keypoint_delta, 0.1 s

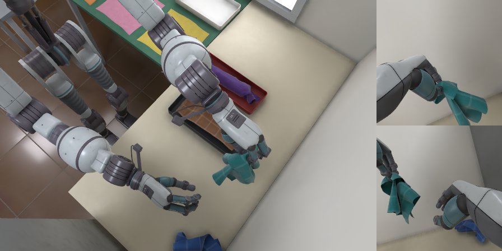R 15 870 84, 90 44 3, 29 -55 -79, 25, tips 22 37 153, 30 82 154, 5 83 154. L 167 701 171, 34 90 -28, -71 44 55, 0, tips 22 -49 151, 29 -70 153, 6 -70 153. Base. Camera 1047, 0 94 34, 100 0 0

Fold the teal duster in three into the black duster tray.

R504514494508476515504486518t500498500i500501500m501500500 L496501498505498502499502508t501489496i500508497m499503499 B500500500
